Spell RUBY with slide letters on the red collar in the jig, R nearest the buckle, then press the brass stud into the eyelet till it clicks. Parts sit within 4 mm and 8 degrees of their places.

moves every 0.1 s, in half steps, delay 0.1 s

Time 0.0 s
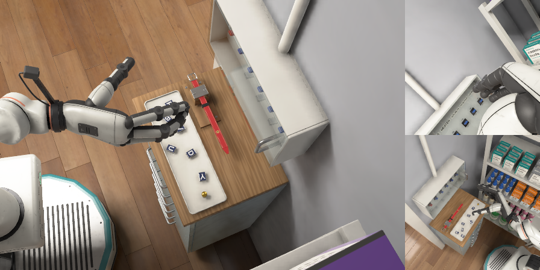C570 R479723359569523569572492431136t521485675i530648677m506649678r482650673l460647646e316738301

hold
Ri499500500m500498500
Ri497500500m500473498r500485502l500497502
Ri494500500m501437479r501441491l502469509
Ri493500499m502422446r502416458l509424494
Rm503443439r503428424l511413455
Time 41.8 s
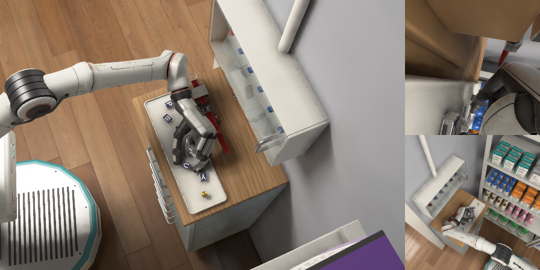C570 R498836350469551420592497462021t520536677i522597678m509561605r486557594l469556584e403758368

Rt501505500i500495500
Rt501505500i500494500
Rt501505500
Rt501505500i500494500
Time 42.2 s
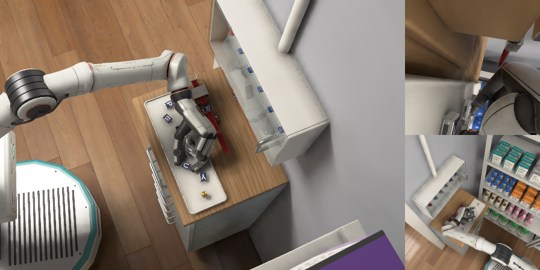C570 R498836350469551420592497462012t520542677i522590678m509562605r486557594l469556584e403758368

Rt502506500i501494500
Rt502504499i501496499
Rt502509497i501491497m500500497r500501497l501500498
Rt503514496i502486495m500499495r500500496l501501496
Ri502487496r500500496
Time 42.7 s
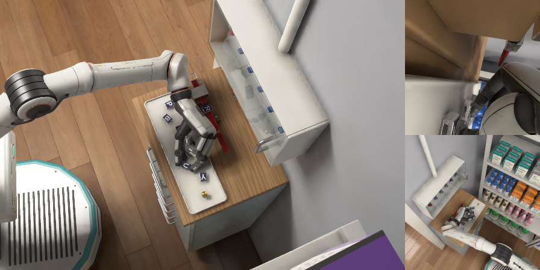C570 R498836350469551420592497462010t520543677i522587678m509562604r486557592l470556583e403758368

Rt502509498i501493498m500500495r500500496l501501496
Rt502507498i501495498m500500495r500500496l501501497
Rr500501496l501501497
Rm500500496r500501496l500501497
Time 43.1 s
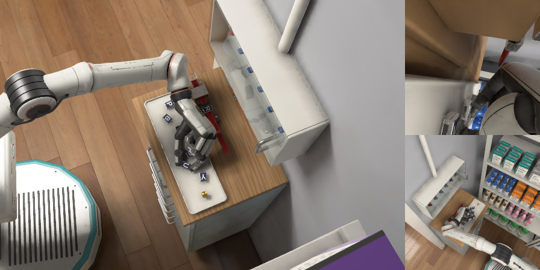C570 R498836350469551420592497462010t520544676i522587678m509561597r486557587l470557578e403758368

R499494497501502498500m500500496r500501496l500501497
R499486497
R499472497503496499500m500501497r499501497l500501498
R504460498506490499500
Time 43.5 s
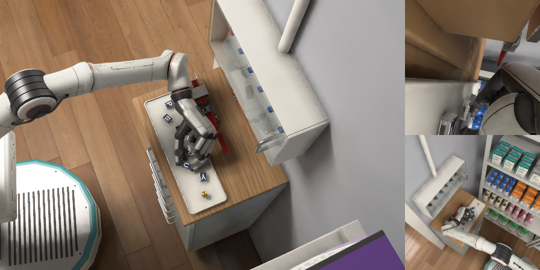C570 R498834350469551420592497462010t521544676i522588678m510561593r486558583l470558575e402756367

R512456496507480497500i501493498m500502498r500502498l500500498
R526460494507470497500t501509498i501491498m500501498r500502498l500500499
R543470490507464497500t501510498i501490498l500500499
R559484487506462499500t501512497i501488497r499502499
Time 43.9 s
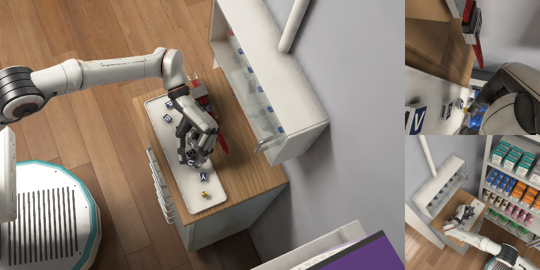C570 R504826350483555418598497478010t521544676i522587678m510563590r486560580l469559573e396745363

R568496488503460499500t501513497i502487496
R569498494501460498500t501515496i502485495m499501499r500501499
R564498502499460497500
R556502507497460498500i502486496
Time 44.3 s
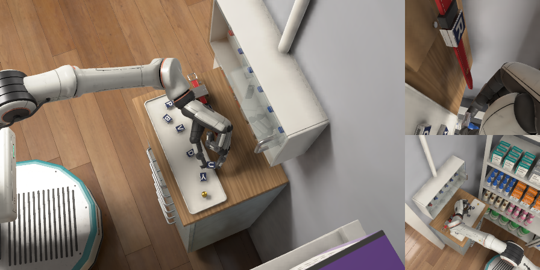C570 R520825348506555417600498506010t521544676i522587678m509564589r486561580l469559573e396743358

R545502509495460497500
R533500505496462495500
R517500504498468496500
R503502509499478497500
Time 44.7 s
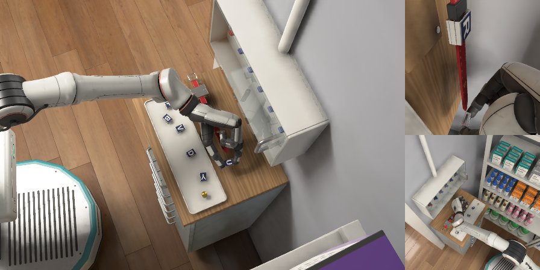C570 R530825350529551419594497533010t520544676i522587678m509564589r486561580l469559573e395740355

R497500512499488497500
R493500510t501512497i501488497
R493500507t501508498i501493498
Rt501506498i501494498
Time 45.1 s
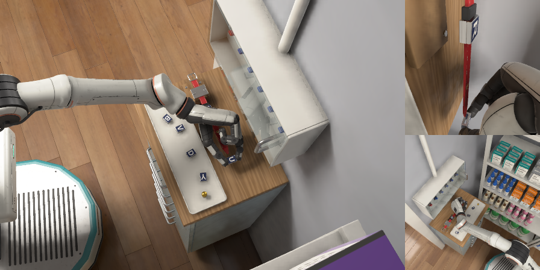C570 R530826353536550421592497540010t520544676i522587678m509564589r486561580l469559573e393739355

Rt501506499m500500501
hold
Rr500500501
R497498501
